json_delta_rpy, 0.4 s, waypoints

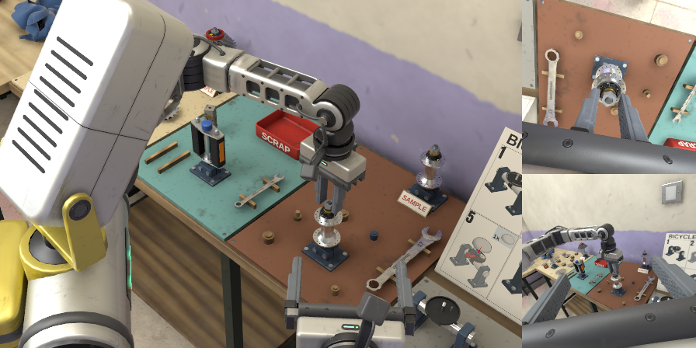R 373 -93 391, 25 97 -8, 97 -24 3, 110. L 450 281 142, 0 0 -100, -59 81 0, 26. Base. Camera 188 -624 1035, 11 74 -66, 99 -16 -1

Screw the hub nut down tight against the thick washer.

{"right": {"position": {"x": 0.1, "y": 0.0, "z": -0.1}}, "left": {"position": {"x": 0.0, "y": -0.1, "z": 0.6}, "rotation": {"roll": 0.1, "pitch": 0.0, "yaw": 55.5}}, "base": {"forward": -0.1, "left": 0.0, "turn_left": 0.0}}
